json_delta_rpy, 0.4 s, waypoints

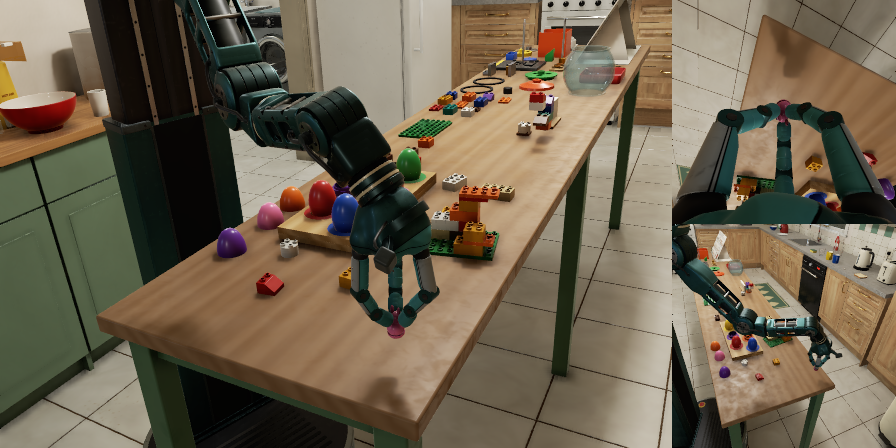R 635 -72 76, 1 0 -100, -97 -22 -1, 11, tips 0 -14 152, 9 5 153, -14 8 152. Base. Camera 1096 -502 487, -72 55 -41, 63 77 -8

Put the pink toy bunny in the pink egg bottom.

{"arm": {"position": {"x": -108.1, "y": 102.8, "z": 29.6}, "rotation": {"roll": -0.2, "pitch": 0.5, "yaw": 14.5}, "grip": 0.00, "thumb": {"thumb_x": 0.0, "thumb_y": 2.0, "thumb_z": -0.8}, "index": {"index_x": -4.4, "index_y": -2.7, "index_z": -2.4}, "middle": {"middle_x": 3.1, "middle_y": -1.8, "middle_z": -1.0}}, "base": {"forward": 0.1, "left": 0.0, "turn_left": 0.0}}
